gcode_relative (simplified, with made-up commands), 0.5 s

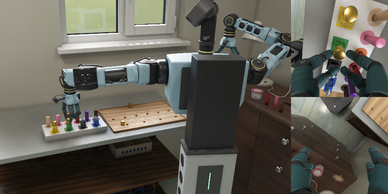R 422 -239 1121, 0 0 -100, 57 82 0, 112, tips 19 -66 131, 19 66 131, -19 66 131, -19 -66 131. L 257 593 872, 0 0 -100, 84 54 0, 25, tips 19 20 130, 19 -21 131, -19 -9 128, -19 9 128. Base. Camera -1201 407 1552, 92 -12 -36, -11 -99 3

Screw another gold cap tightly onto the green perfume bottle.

T2 G91 G1 X5.8 Y17.7 Z0.6 A0.6 B-0.2 C59.7 S32.0
T2 M100 (thumb) 0.0 1.2 0.5
T2 M100 (index) 0.0 0.3 0.0
T2 M100 (middle) 0.0 -7.9 2.3
T2 M100 (ring) 0.0 7.9 2.3
